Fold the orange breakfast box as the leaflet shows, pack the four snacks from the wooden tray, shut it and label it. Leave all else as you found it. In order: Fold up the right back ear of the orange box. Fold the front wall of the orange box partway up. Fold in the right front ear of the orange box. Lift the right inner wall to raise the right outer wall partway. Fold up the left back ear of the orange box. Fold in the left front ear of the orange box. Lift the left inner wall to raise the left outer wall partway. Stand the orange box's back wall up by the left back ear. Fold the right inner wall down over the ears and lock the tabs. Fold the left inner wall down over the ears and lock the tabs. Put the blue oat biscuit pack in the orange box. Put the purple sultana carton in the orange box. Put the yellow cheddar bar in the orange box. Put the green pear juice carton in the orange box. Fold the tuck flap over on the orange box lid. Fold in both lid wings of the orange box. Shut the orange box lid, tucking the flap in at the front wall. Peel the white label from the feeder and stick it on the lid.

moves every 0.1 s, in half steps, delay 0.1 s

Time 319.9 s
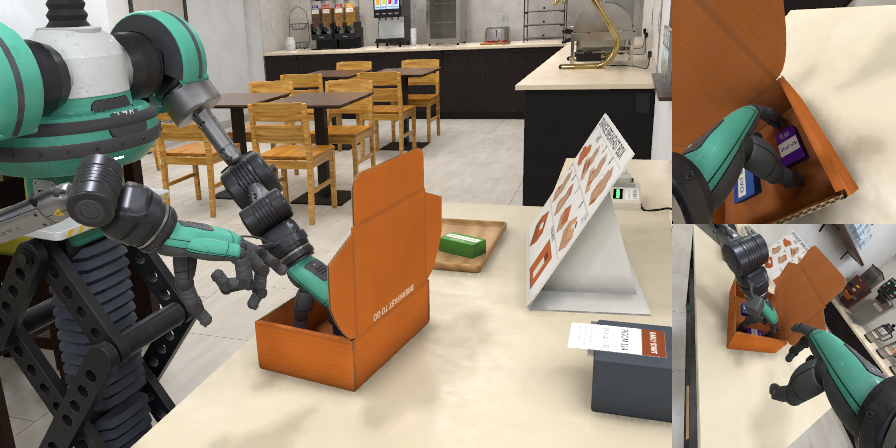C516 R460584456515598508587483547073t515517624i525632608m506577626r490540566l478539559e354563453 L489619491500600499415500553086t515504625i524403625m507403626r490460564l478460557e456577589

L500470502502500500500r500500502l501500502
L500446502
L501424504
L504418511500502500500l500500501
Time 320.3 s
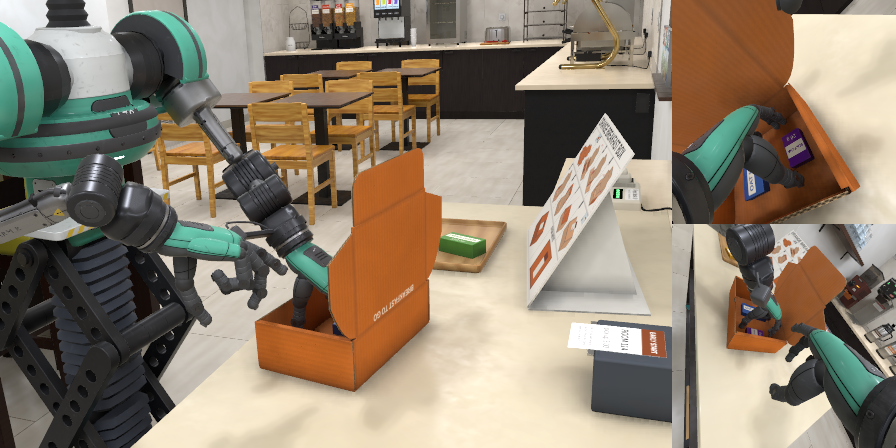C516 R460584456515598508587483547073t515517624i525632608m506577626r490540566l478539559e354563453 L489610491500600500415500553086t515504625i524403625m507403626r490460566l479460559e457575588

L511426528500508500500
L522446552500516500500
L535468583500526500500
L543486609500532500500e529494616
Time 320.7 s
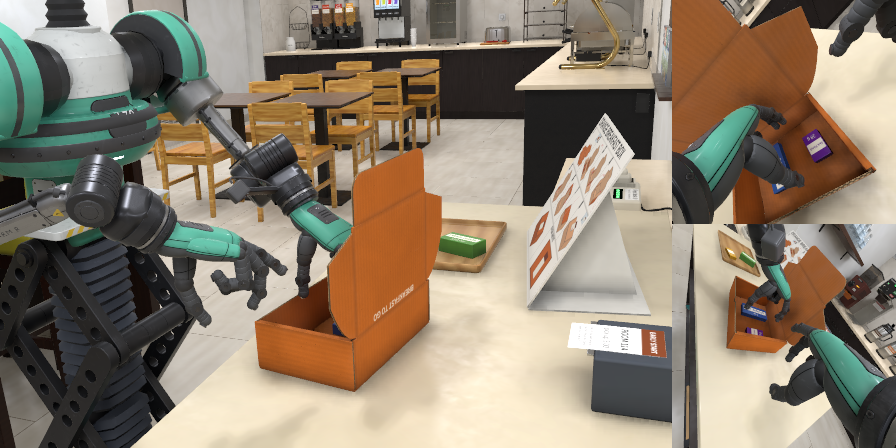C516 R460584456515598508587483547073t515517624i525632608m506577626r490540566l478539559e354563453 L493598500500600500421500562086t515504625i524403625m507403626r490460566l478460559e462574597

L548498622502536500500
L550500626502536500500
L550502626500536500500
L550502626500538500500
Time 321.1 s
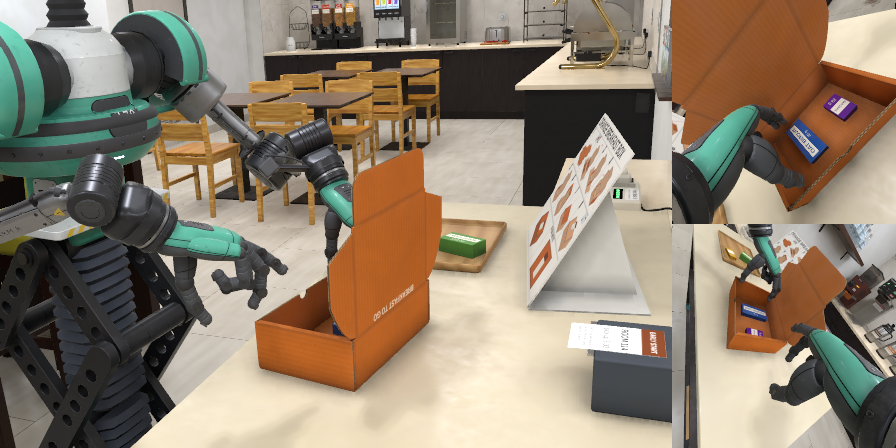C516 R460584456515598508587483547073t515517624i525632608m506577626r490540566l478539559e354563453 L503598525501600500439500579086t515504625i524403625m507403626r490460566l478460559e465570624

L550502626500538500500
L552502626502538502500
L550502626502536502500
L550502626502536500500
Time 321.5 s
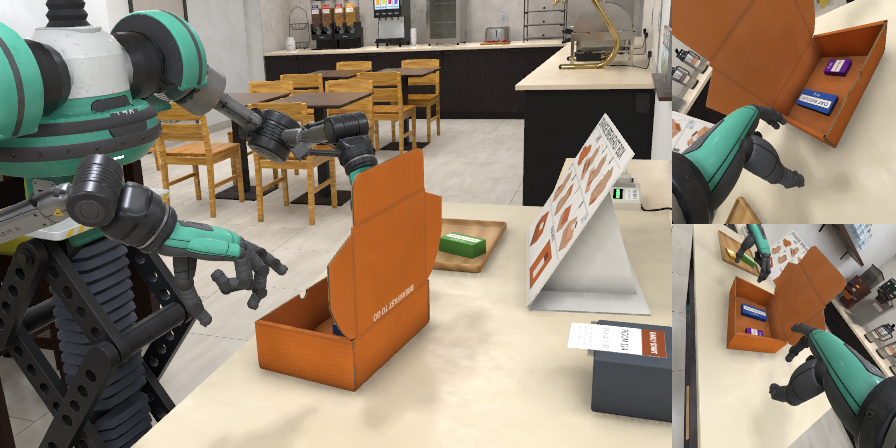C516 R460584456515598508587483547073t515517624i525632608m506577626r490540566l478539559e354563453 L513598550500600500462500592086t515504625i524403625m507403626r490460566l478460559e464560646

L550502624500538500500
L550502624500538500500
L550502624500538500500
L548504626502538500500
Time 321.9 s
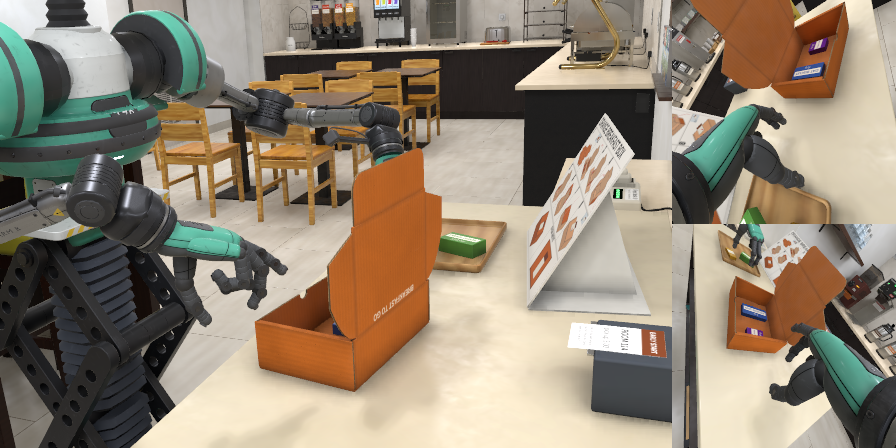C516 R460584456515598508587483547073t515517624i525632608m506577626r490540566l478539559e354563453 L523599575501600500486500599086t515504625i524403625m507403626r490460566l478460559e461550657

L548504624502538502500
L547504619502536502500
L544502611502534500500
L535502593502530500500
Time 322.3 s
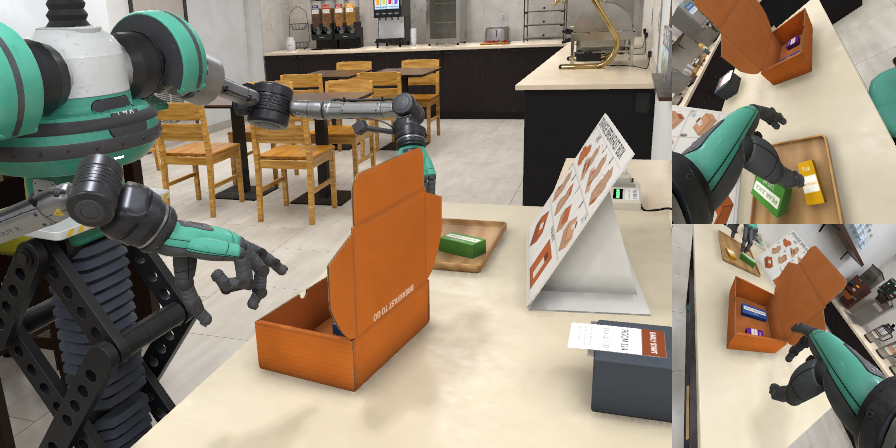C516 R460584456515598508587483547073t515517624i525632608m506577626r490540566l478539559e354563453 L532599600500600500511500599086t515504625i524403625m507403626r490460566l478460559e463548657

L519502554502518500500
hold
L500500500502502500500
hold
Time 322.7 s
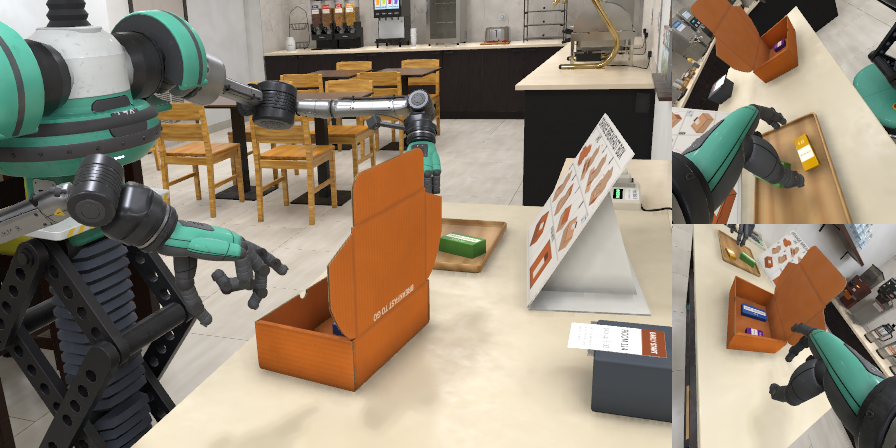C516 R460584456515599508587483547073t515517624i525632608m506577626r490540566l478539559e354563453 L535599607500600500519500598086t515504625i524403625m507403626r490460566l478460559e465548655

hold
L500504498i500501500
L500524498t500499500
L499544496500502500500t500494501i500503501m500503500r500500499l501500499
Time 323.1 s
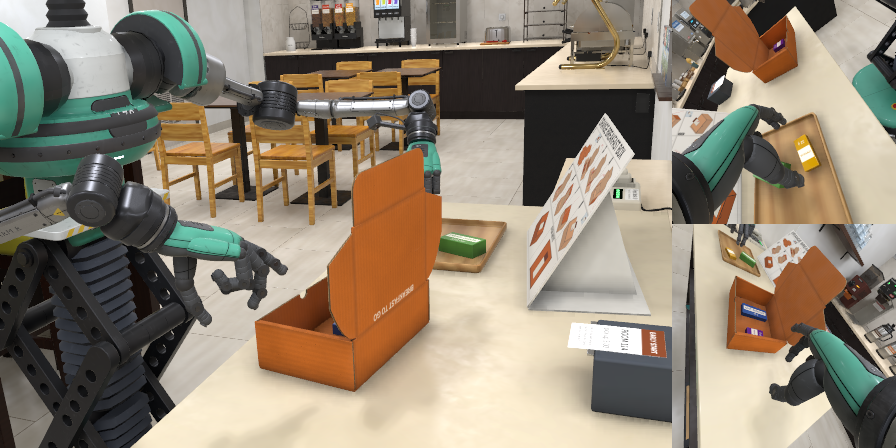C516 R460584456515599508587483547073t515517624i525632608m506577626r490540566l478539559e354563453 L535601606500600500519500598085t515504625i524404625m507403626r490460566l478460559e465548654

L499558496t501500500i500501500m499500500r500501500l501500500
L499558496t500496500i500503500m500502500r500500499
L500552498t500501500i500499500m500501500r500500501
L500544500t500498500i499500500m500502500r500499500
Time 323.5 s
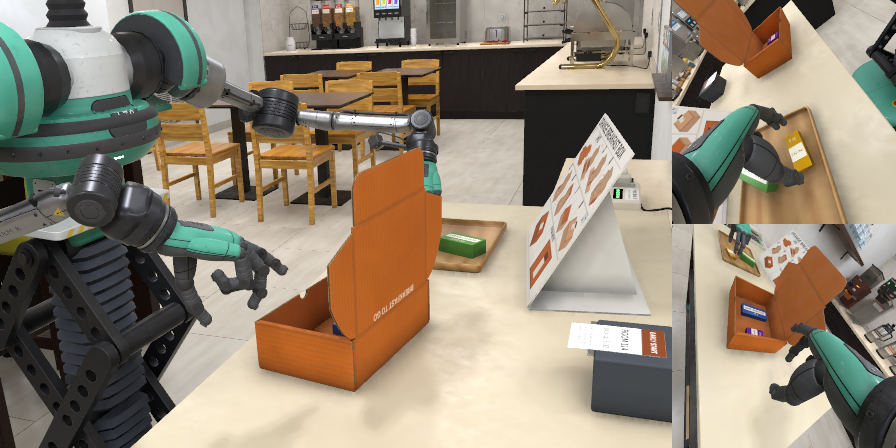C516 R460584456515599508587483547073t515517624i525632608m506577626r490540566l478539559e354563453 L535612606499600500520500598079t515500625i524406626m506405626r490460566l479460559e465553651

L500536500t500502500i500499500m500500499r500500501
L498530502m500499500
L500518500m500499500
hold
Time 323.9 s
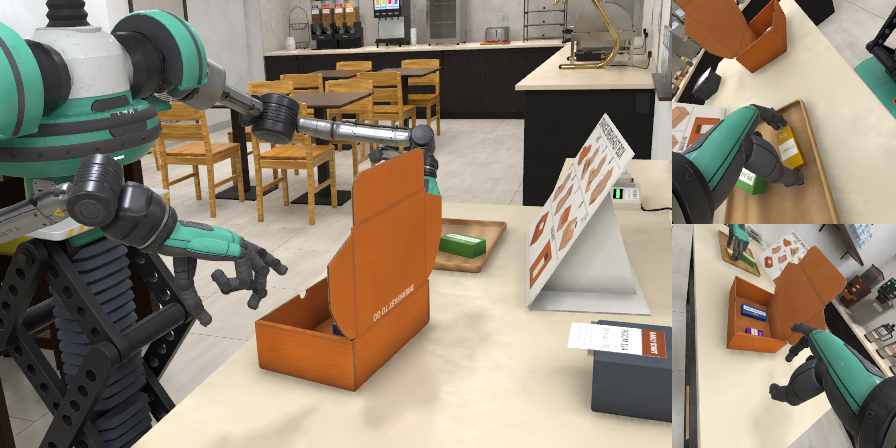C516 R460584456515599508587483547073t515517624i525632608m506577626r490540566l478539559e354563453 L535618606499600500520500598082t515502625i524405626m506405625r490460567l479460559e465555649

L500498500r500500499
hold
hold
Lt500497500i500504500m500505500
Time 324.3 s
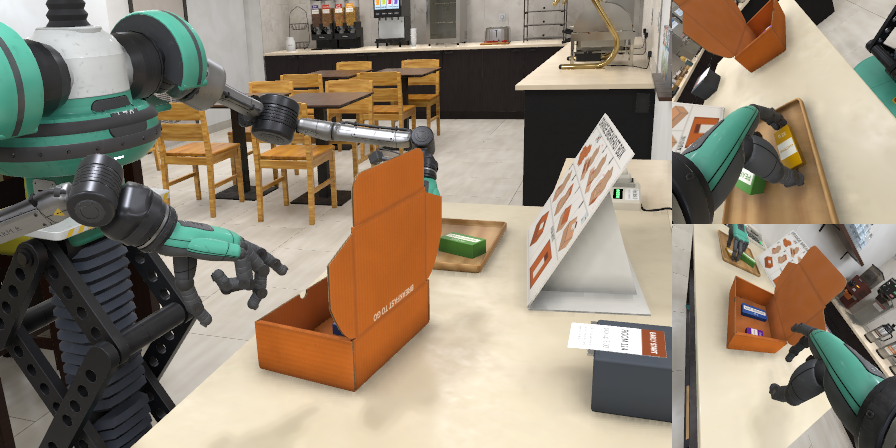C516 R460584456515599508587483547073t515517624i525632608m506577626r490540566l478539559e354563453 L535618606500600500520500598082t515502625i524405626m506405625r490460566l479460559e465555649

hold
Li500504500m500505500
Lt500498500i500504500m500505500
Lt500498500i500504500m500505500
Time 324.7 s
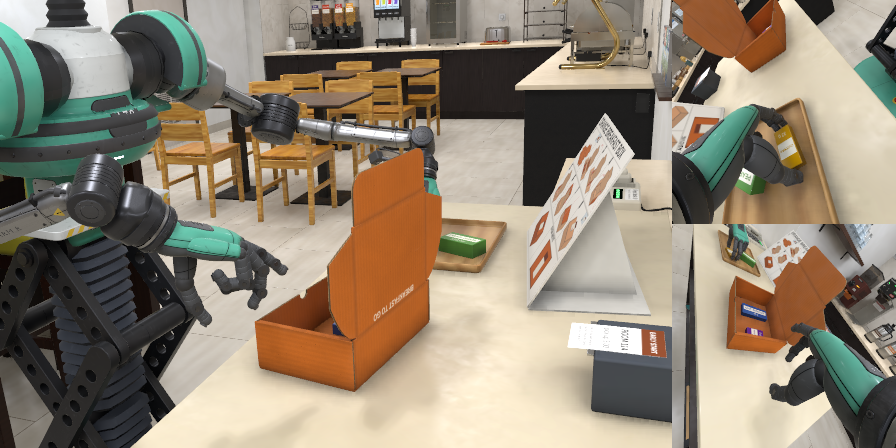C516 R460584456515599508587483547073t515517624i525632608m506577626r490540566l478539559e354563453 L535618606500600500520500598073t515499625i524411626m506411625r490460566l479460559e465555649

Li500504500m500505500
Lt500498500i500504500m500505500
Li500504500m500501500
Lt500502500i500504500m500499500
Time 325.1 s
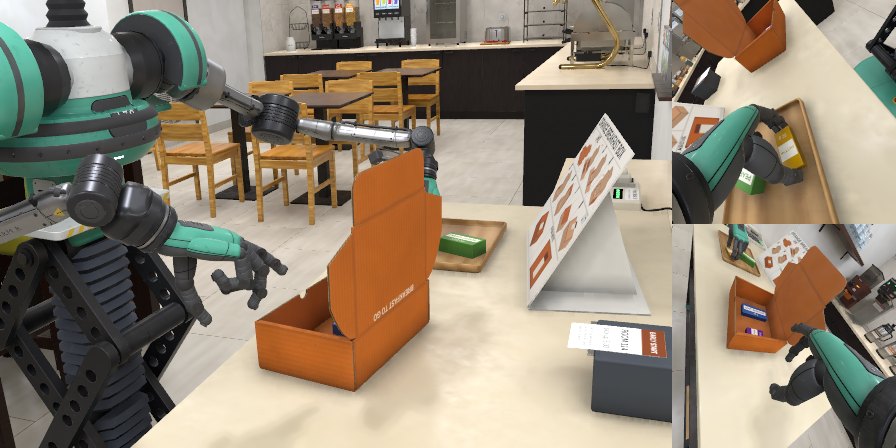C516 R460584456515599508587483547073t515517624i525632608m506577626r490540566l478539559e354563453 L535618606500600500520500598068t515498625i524415626m506415625r490460566l479460559e465555649

Lt499500500i500500499m500501500
Lt500494500i500501499m500504499r500500499l500500499
Lt501488500i499503500m500506499r500500497l500500497
Li499504500m500506499
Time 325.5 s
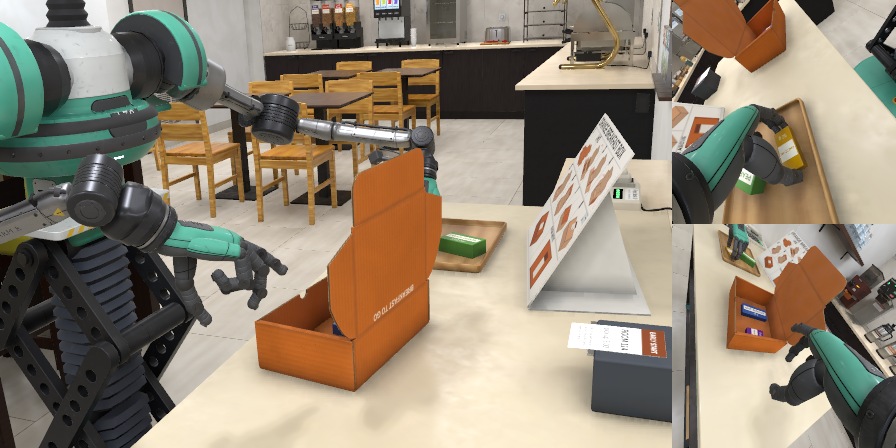C516 R460584456515599508587483547073t515517624i525632608m506577626r490540566l478539559e354563453 L535618606500600500520500598066t515497625i524415625m506416625r490460565l479460558e465555649

Lt500489500i500506500m500507499r500500497l501500498
L500486500t500489500i500507500m500508499r500500497l501499498
L500466500l501499498
L499446496t500488500m500507499r500500497l500500498
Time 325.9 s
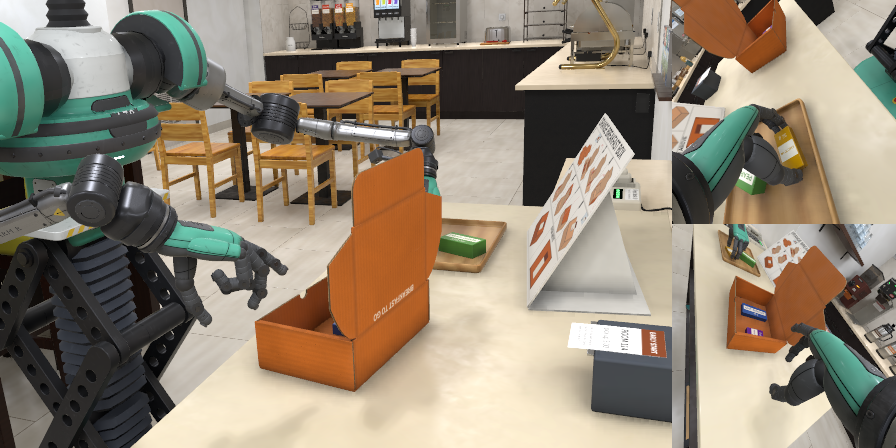C516 R460584456515599508587483547073t515517624i525632608m506577626r490540566l478539559e354563453 L535616606500600500520500598065t515497624i524417625m506417625r490460561l479460555e465554650

L496438487500498500500i500505500l500500498
L487442467500490500500r500499497l500500498
L477456441500480500500e487484526
L468474415500472500500i499505500l500499498
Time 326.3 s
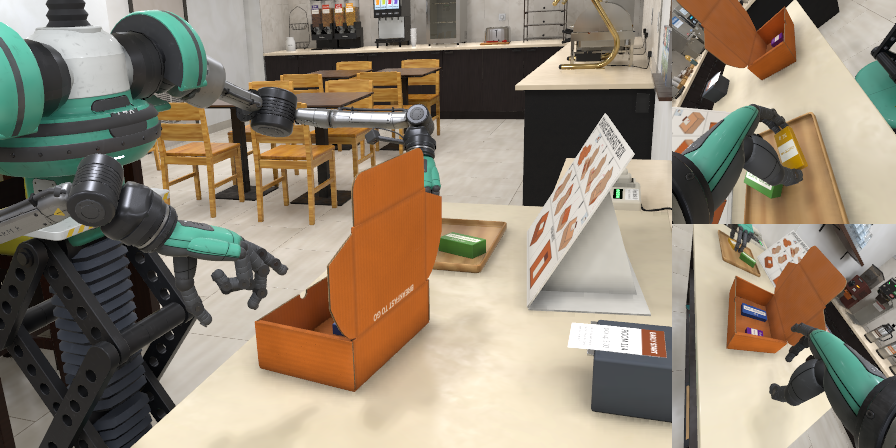C516 R460584456515599508587483547073t515517624i525632608m506577626r490540566l478539559e354563453 L533605600500600501513499599065t515497624i524417625m506417625r490459558l479460552e463551654

L462484400498468500500r499499498
L459488394498466500500
L459488392498464500500
L458488389498464500500r500498499
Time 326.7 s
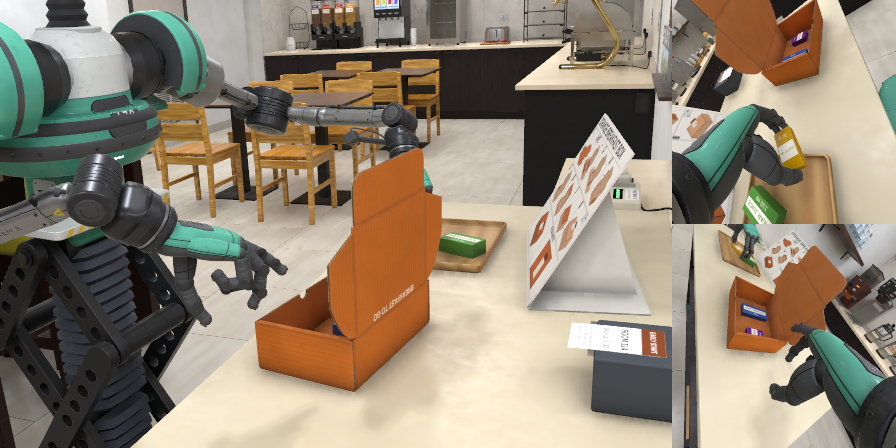C516 R460584456515599508587483547073t515517624i525632608m506577626r490540566l478539559e354563453 L525602579500600501490499600065t515497624i524417625m506417625r490459556l478459551e461551656

L458488389498464500500
L458488389498464500500
L460488390498464502500
L459488392498464502500
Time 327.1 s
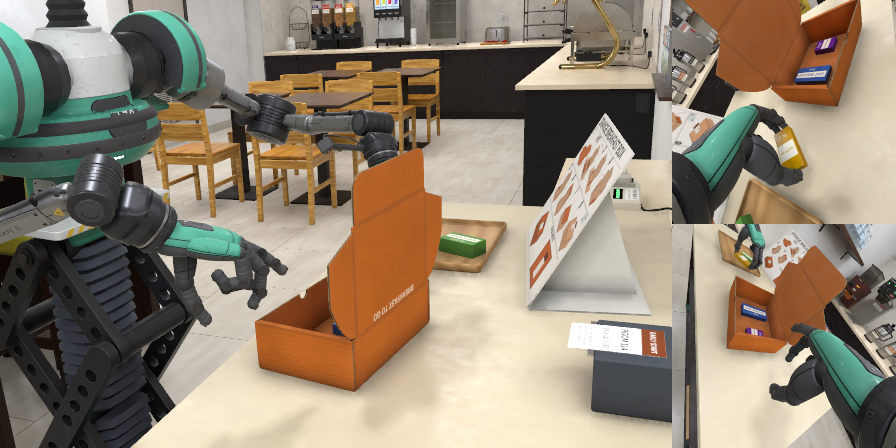C516 R460584456515599508587483547073t515517624i525632608m506577626r490540566l478539559e354563453 L516600557500600501466499594065t515497624i524417625m506417625r490457556l478459551e463557649

L459488392498462500500
L457490391500462500500
L457490391500464500500
L457490391500464500500
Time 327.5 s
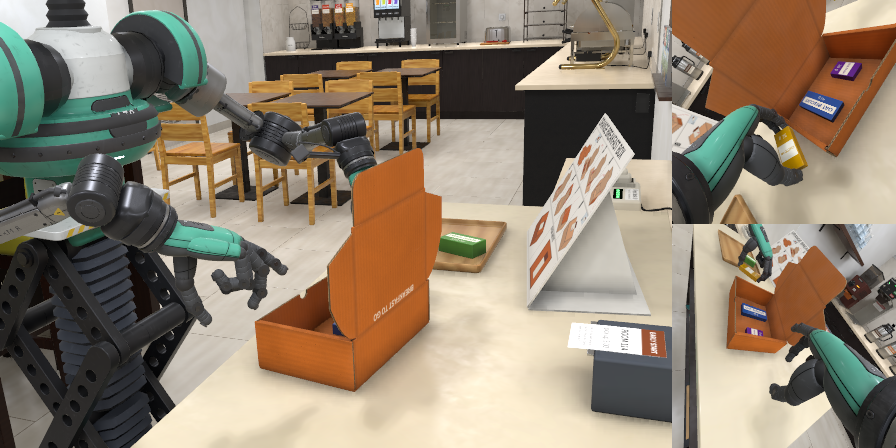C516 R460584456515599508587483547073t515517624i525632608m506577626r490540566l478539559e354563453 L508598535500600501444499583065t515497624i524417625m506417625r490457556l478459551e466566633

L459488392500464500500
L459488392500464500500
L459490394498464500500
L462498402498468498500
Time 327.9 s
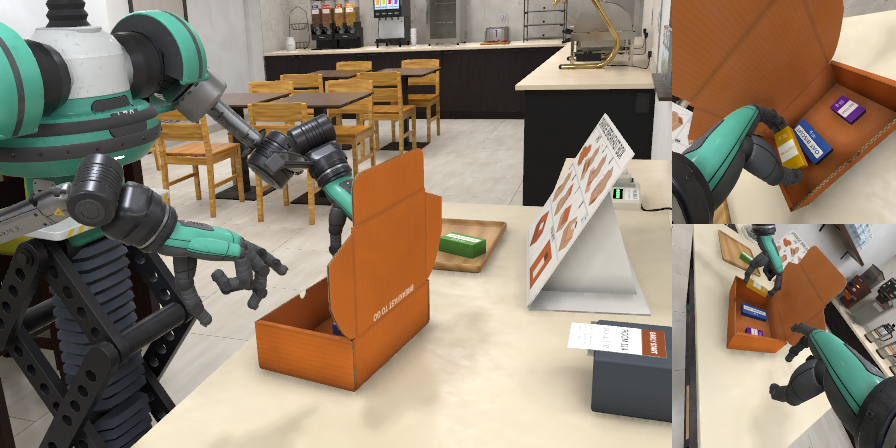C516 R460584456515599508587483547073t515517624i525632608m506577626r490540566l478539559e354563453 L500596514499600500425499566065t515497624i524417625m506417625r490457556l478459551e466572610

L467506419500472498500
L477524443500480500500
L489548470
L498570489500496500500
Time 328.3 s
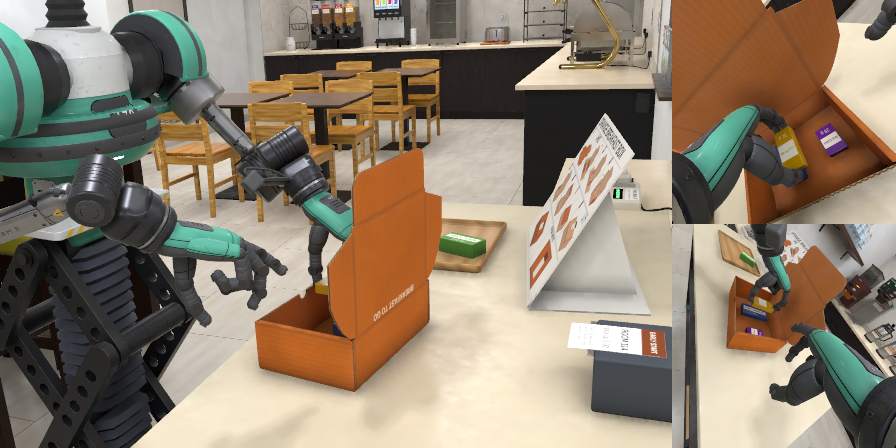C516 R460584456515599508587483547073t515517624i525632608m506577626r490540566l478539559e354563453 L495600501500600500416499555065t515497624i524417625m506417625r490457556l478459551e462574597

L500578500
L498574502e488512512
L500560502
L500544500
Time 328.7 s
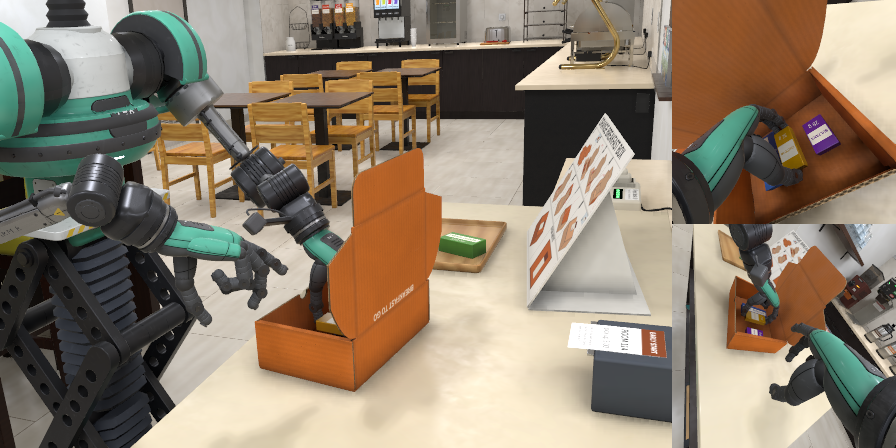C516 R460584456515599508587483547073t515517624i525632608m506577626r490540566l478539559e354563453 L495615501500600501416499554065t515497624i524417625m506417625r490457556l478459551e460576598

L500530500
L500518500
hold
hold
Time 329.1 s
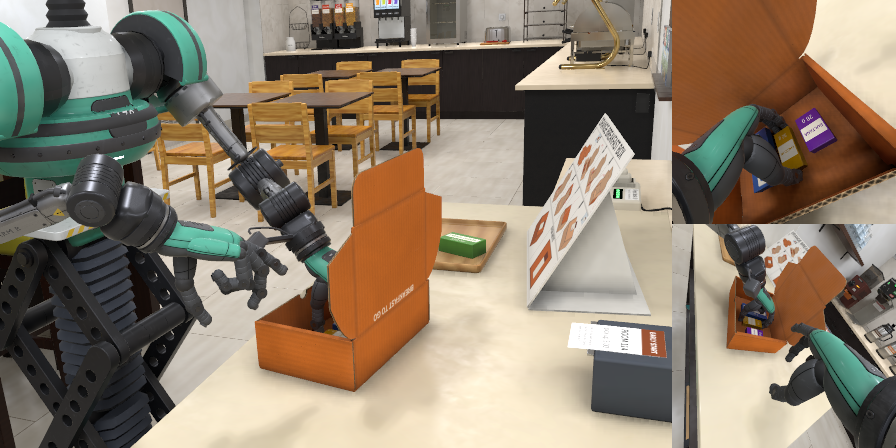C516 R460584456515598508587483547073t515517624i525632608m506577626r490540566l478539559e354563453 L495619501500600500416500554065t515497624i524417625m506417625r490457556l478459551e459577598

Lt500491501i500504500m500505500
Lt500497500i500501500m500502500
Lt500501500i500499500m500499500
Lt500501500
Lt500502500i500498500m500498500
Lt500502500i500497500m500497500
Lt500505500i500493500m500492500r500501501l500501501
Lt500509500i500486500m500482500r500501502l501502503
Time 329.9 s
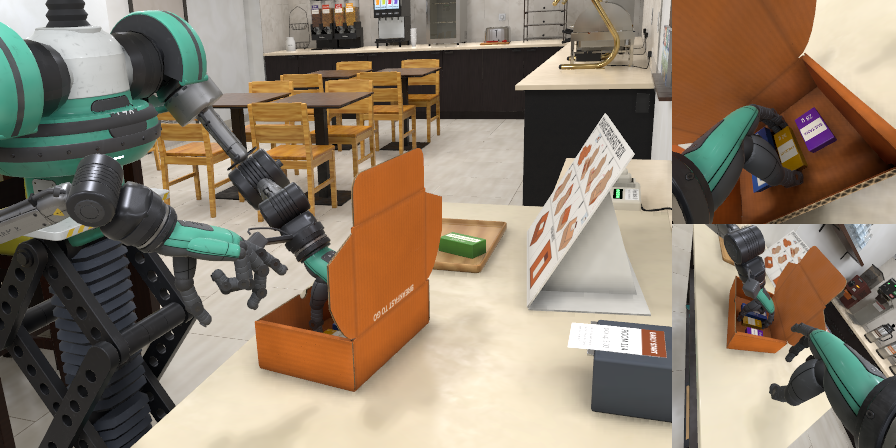C516 R460584456515598508587483547073t515517624i525632608m506577626r490540566l478539559e354563453 L495619501500600500416500554074t515502624i524412626m506413625r490457556l478459551e458577598

Lt500510499i500483499m500475499r500502506l500502505
Li500489499m500477498r500501504
Lm500485497l500500502
Lt500499500m500501500r500502503l501500502
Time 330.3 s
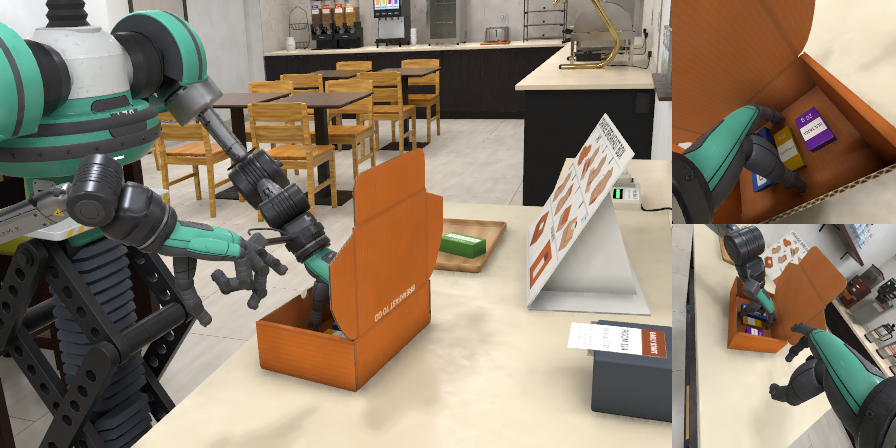C516 R460584456515599508587483547073t515517624i525632608m506577626r490540566l478539559e354563453 L495619501500600501416500554096t515512623i524396625m506386623r490459561l478461556e458577598

L500494500t500499500m500508502r500502503
L500470500r500501503
L500444500m500505501l500500502
L502422502m500502500r500499502
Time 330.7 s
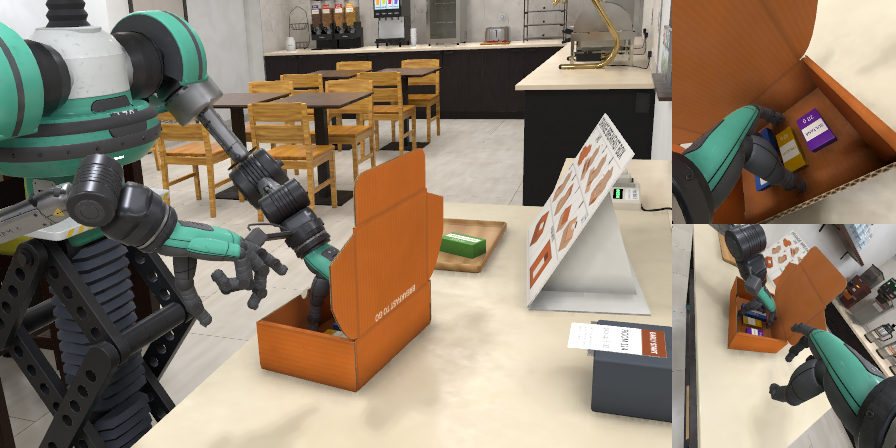C516 R460584456515598508587483547073t515517624i525632608m506577626r490540566l478539559e354563453 L495614501500600500416500554096t515511623i524396625m506394625r490461564l479461558e459576598

L503416507500502500500l500500502
L506422523498502498500
L515436545499504496500
L528458576497506495500e520490572
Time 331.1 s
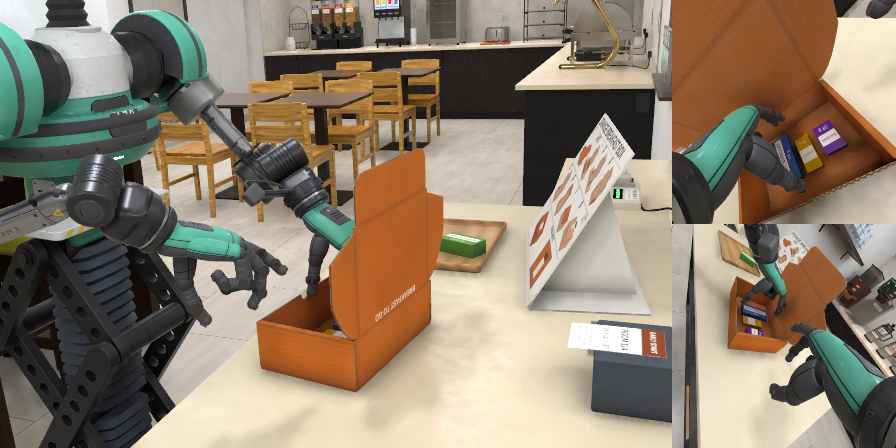C516 R460584456515598508587483547073t515517624i525632608m506577626r490540566l478539559e354563453 L496599505502600499417502555096t515511623i524396625m506395625r490460566l478461560e463574601

L543476596497508495500
L557490609498508498500
L567496611500508500500
L573498610502508502500
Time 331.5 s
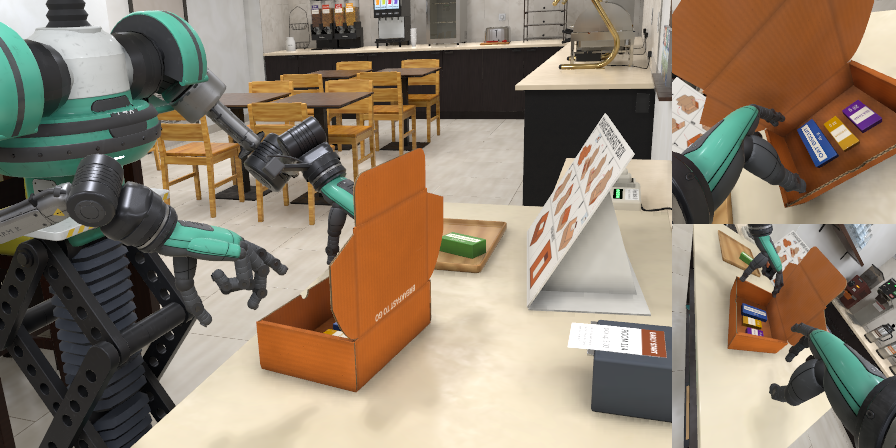C516 R460584456515598508587483547073t515517624i525632608m506577626r490540566l478539559e354563453 L507596525503600498420504560096t515511623i524396625m506395625r490460566l478461560e465571621

L573500608502508502500
L573500608502508500500
L575500608502506500500
L575500610502506500500
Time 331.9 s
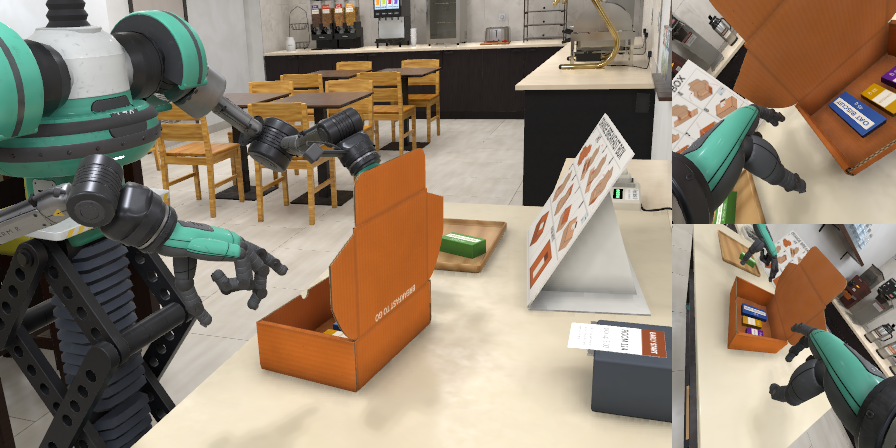C516 R460584456515598508587483547073t515517624i525632608m506577626r490540566l478539559e354563453 L522596547502600499423503564096t515511623i524396625m506395625r490460566l478461560e464564638

L575500608502508502500
L575500608502508502500e497454556
L575500608500506500500e498456548
L575500610500506500500
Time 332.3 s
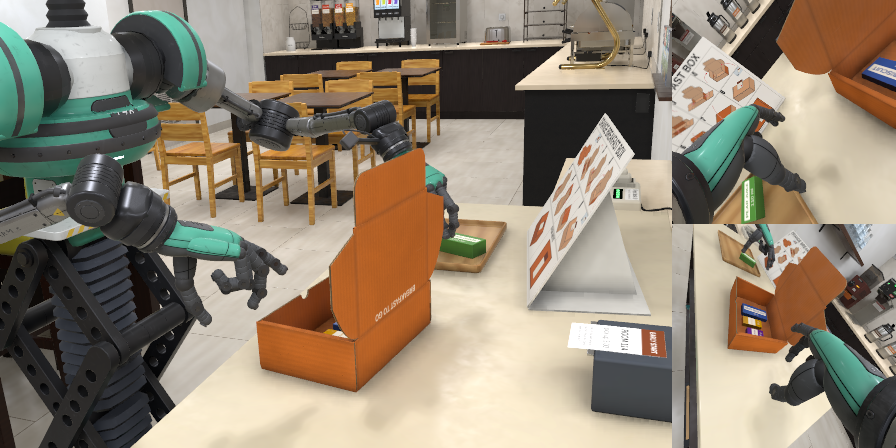C516 R460584456515598508587483547073t515517624i525632608m506577626r490540566l478539559e354563453 L537596569501600499427502568096t515511623i524396625m506395625r490460566l478461560e464555650

L573500610502506500500
L573498608502508500500
L572500603502508500500
L567500596502506500500
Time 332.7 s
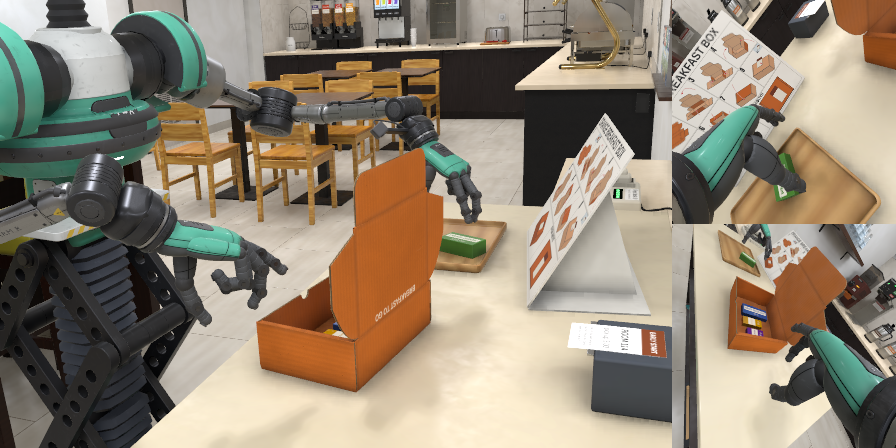C516 R460584456515598508587483547073t515517624i525632608m506577626r490540566l478539559e354563453 L551596590500600500430501571096t515511623i524396625m506395625r490460566l478461560e464551653

L557500583502506500500
L534500550
hold
hold
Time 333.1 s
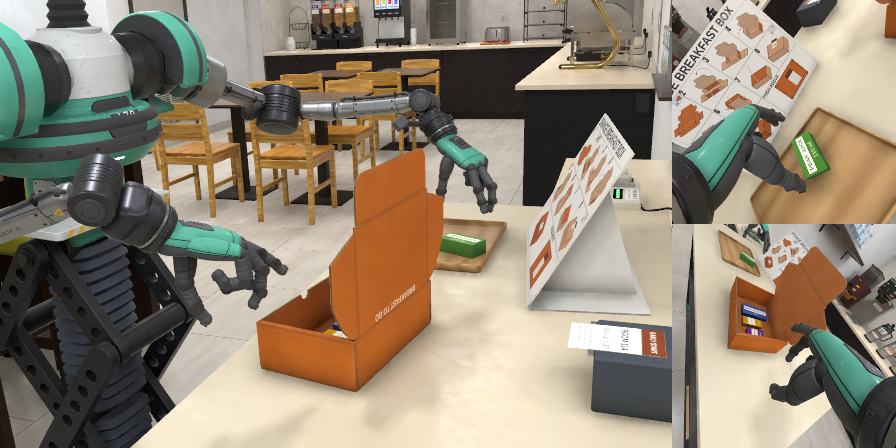C516 R460584456515599508587483547073t515517624i525632608m506577626r490540566l478539559e354563453 L559596602500600500432500573096t515511623i524396625m506395625r490460566l478461560e467550651

hold
hold
hold
hold
hold
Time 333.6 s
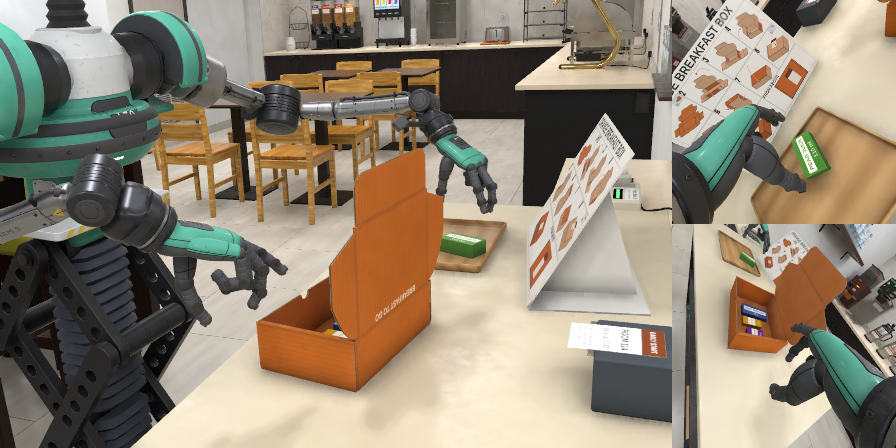C516 R460584456515599508587483547073t515517624i525632608m506577626r490540566l478539559e354563453 L559596602500600500432500573096t515511623i524396625m506395625r490460566l478461560e467550651

L500500500
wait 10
L498522500t500499501i500502501m500502500
L496544499500498500500
L496560497
L498558498500498500500
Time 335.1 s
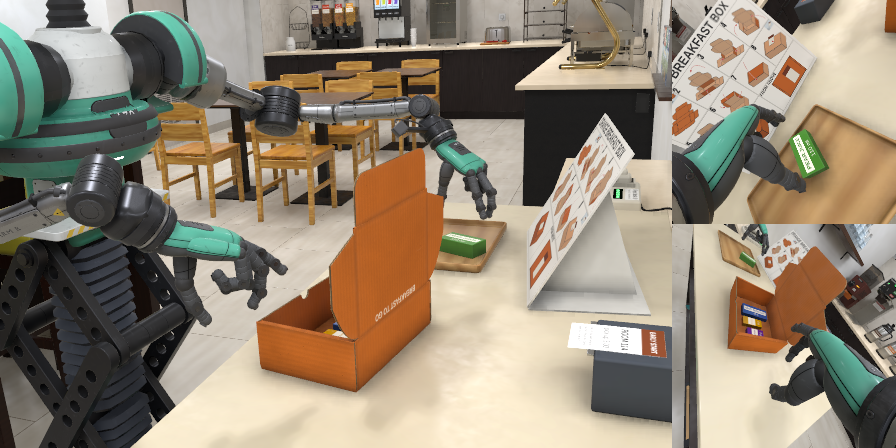C516 R460584456515598508587483547073t515517624i525632608m506577626r490540566l478539559e354563453 L559602601500600500432500573096t515510624i524398626m506397625r490460566l478461560e466552650

L498552500500498500500
L498544500
L500534502
L500530500
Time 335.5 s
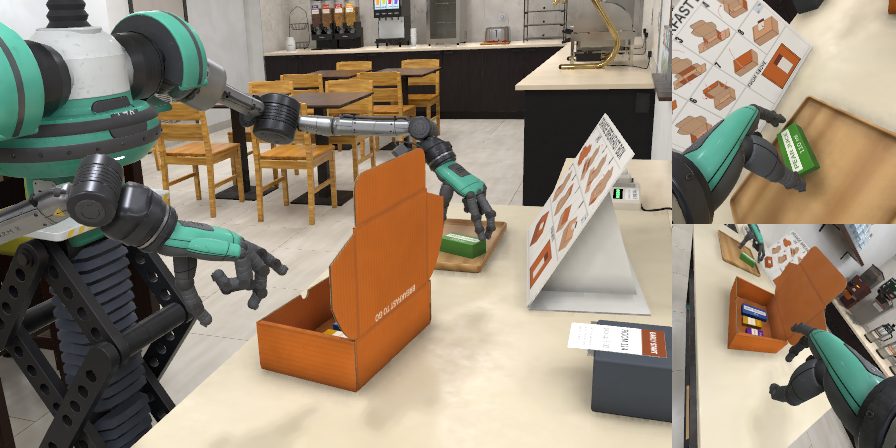C516 R460584456515599508587483547073t515517624i525632608m506577626r490540566l478539559e354563453 L558612601500600500431500572096t515509624i524399626m506397625r490460566l478461560e465556648

L500518500
hold
hold
hold
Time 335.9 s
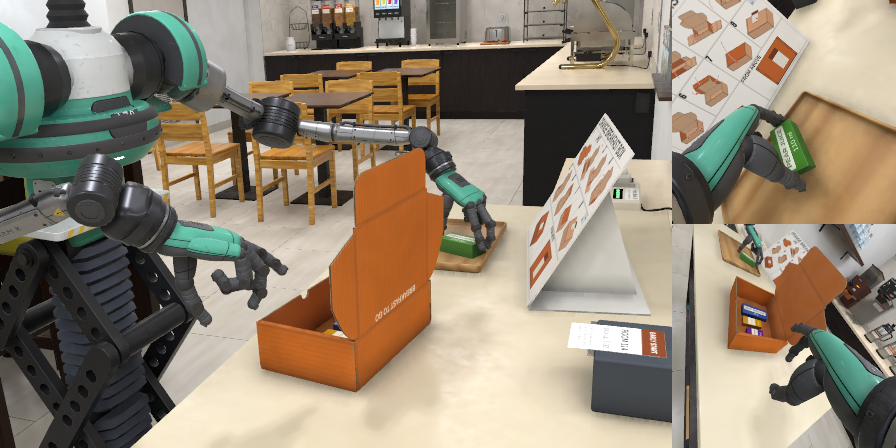C516 R460584456515599508587483547073t515517624i525632608m506577626r490540566l478539559e354563453 L558615601500600500431500572096t515509624i524399626m506397625r490460566l478461560e465556647

hold
Lt500496500i500500499m500503500
Lt500493500i500502499m500505500
Lt500494500m500505500
Lt500494500i500495498m500505500
Lt500499500m500505500
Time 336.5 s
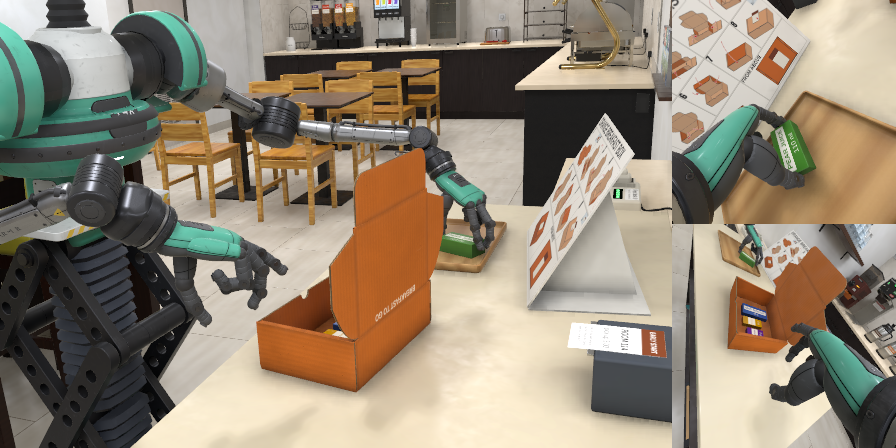C516 R460584456515599508587483547073t515517624i525632608m506577626r490540566l478539559e354563453 L558615601500600500431500572086t515504624i523403627m506402625r490460566l478461560e465556647

Lm500505500
Lt500497500m500501500
Lt500491501i500497499m500501500l500500499
Lt500486501i501500500m500503500r500500497l501500497
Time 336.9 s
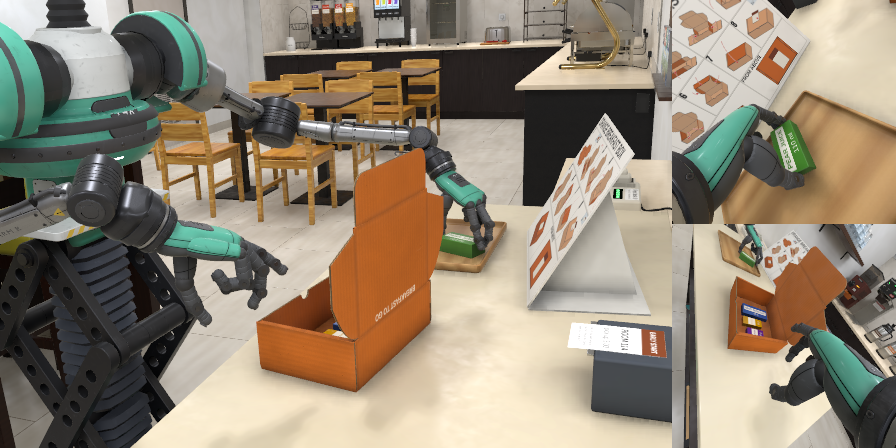C516 R460584456515599508587483547073t515517624i525632608m506577626r490540566l478539559e354563453 L558615601500600500431500572084t515503624i523401626m506405625r490460566l478461560e465556647

Lt500485501i500502500m500507500
Lt500487501r500500497l501499497
Li500502501m500508500r500500497l501500497
L498496500r500500497l500500498
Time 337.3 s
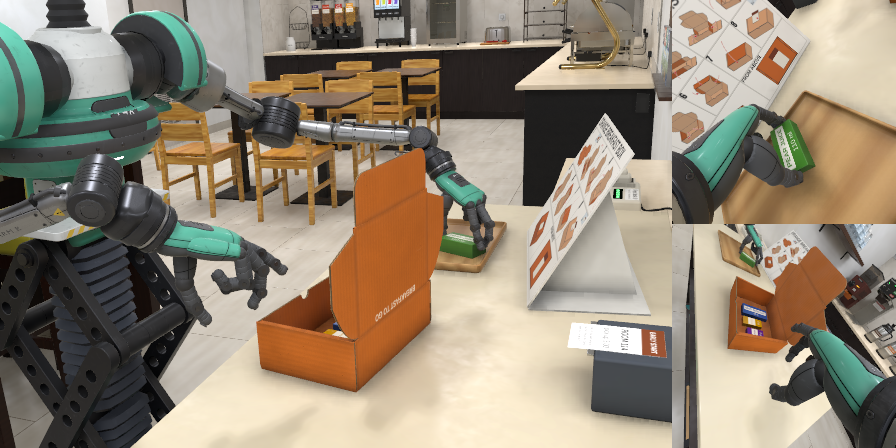C516 R460584456515599508587483547073t515517624i525632608m506577626r490540566l478539559e354563453 L558615601500600500431500572081t515499624i523402627m506405625r490460562l479460556e465556647

L498476500r500500497l500500498
L498452498
L496434489500504500500m500508500r500499497l500499498
L484432475500510500500
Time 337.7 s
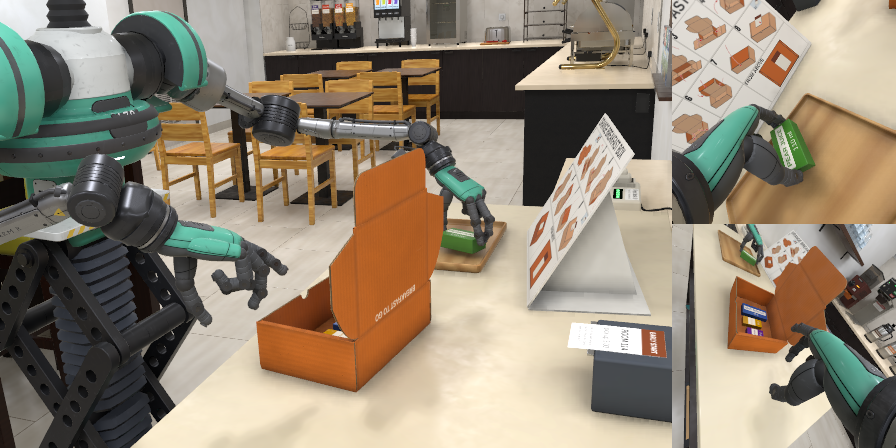C516 R460584456515599508587483547073t515517624i525632608m506577626r490540566l478539559e354563453 L558609601500600500431500572080t516498625i523402627m506405625r490460559l479460554e465554650

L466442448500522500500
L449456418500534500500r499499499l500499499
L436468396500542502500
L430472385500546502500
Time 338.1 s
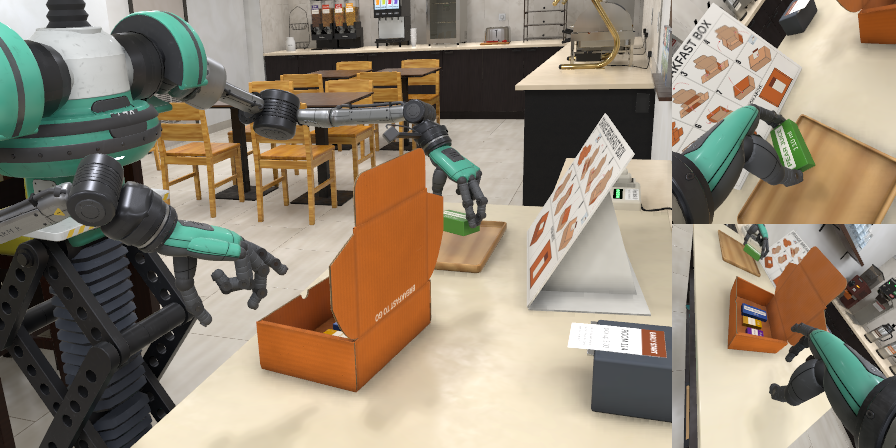C516 R460584456515599508587483547073t515517624i525632608m506577626r490540566l478539559e354563453 L551599589501600500444500583080t516498625i523402627m506404625r490459557l478459552e466553649

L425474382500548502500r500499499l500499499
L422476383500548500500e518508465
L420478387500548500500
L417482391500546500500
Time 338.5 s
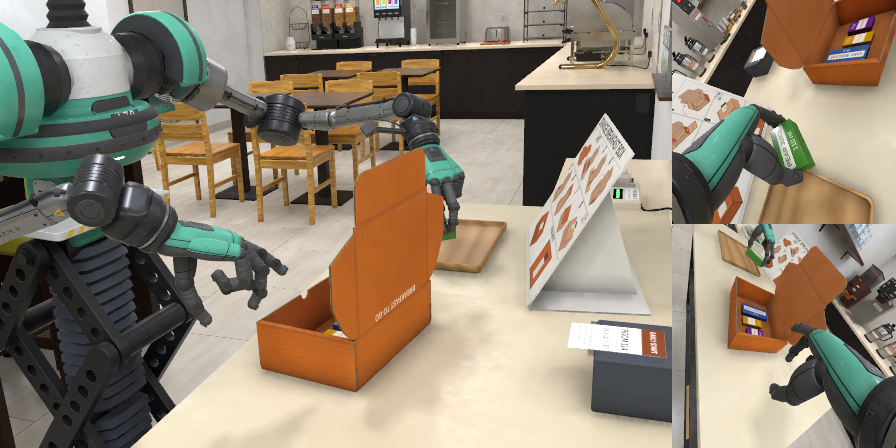C516 R460584456515599508587483547073t515517624i525632608m506577626r490540566l478539559e354563453 L536594566500600501474499597080t516498625i523402627m506404625r490458556l478458551e470555642

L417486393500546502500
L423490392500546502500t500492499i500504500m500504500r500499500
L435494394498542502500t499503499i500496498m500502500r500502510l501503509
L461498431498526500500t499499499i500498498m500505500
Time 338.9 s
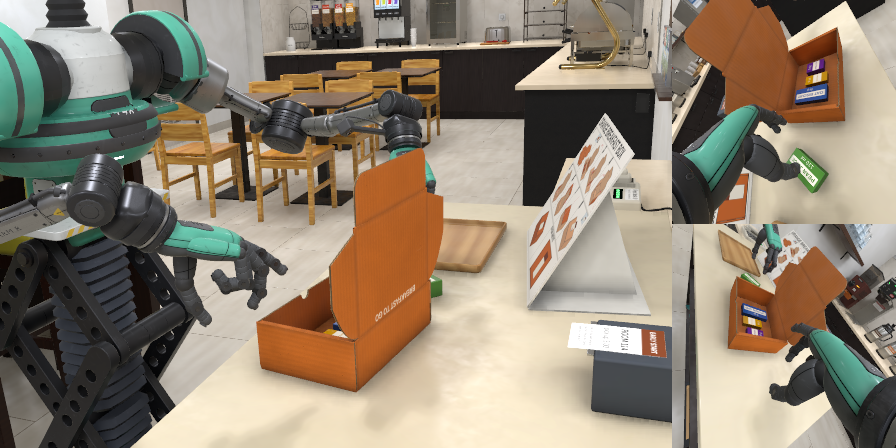C516 R460584456515599508587483547073t515517624i525632608m506577626r490540566l478539559e354563453 L520591544500600501506499600060t515485625i523406627m506414625r490458556l478458551e474558629

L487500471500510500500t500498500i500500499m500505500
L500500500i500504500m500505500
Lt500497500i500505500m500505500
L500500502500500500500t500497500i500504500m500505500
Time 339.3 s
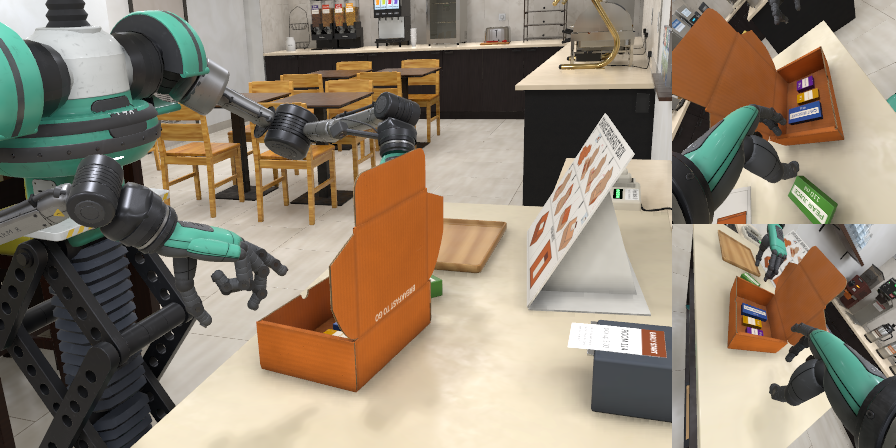C516 R460584456515599508587483547073t515517624i525632608m506577626r490540566l478539559e354563453 L516591538500600501514499599057t515484624i523405626m506419625r490460566l479461560e474559626

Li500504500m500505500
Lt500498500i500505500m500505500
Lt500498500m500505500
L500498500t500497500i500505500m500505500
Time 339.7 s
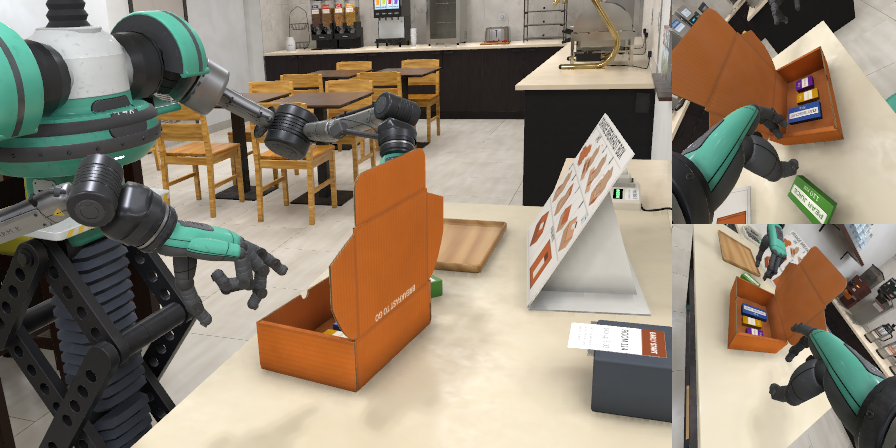C516 R460584456515598508587483547073t515517624i525632608m506577626r490540566l478539559e354563453 L516592538500600501515499599048t515482624i523411625m506426625r490460566l479461560e474559626

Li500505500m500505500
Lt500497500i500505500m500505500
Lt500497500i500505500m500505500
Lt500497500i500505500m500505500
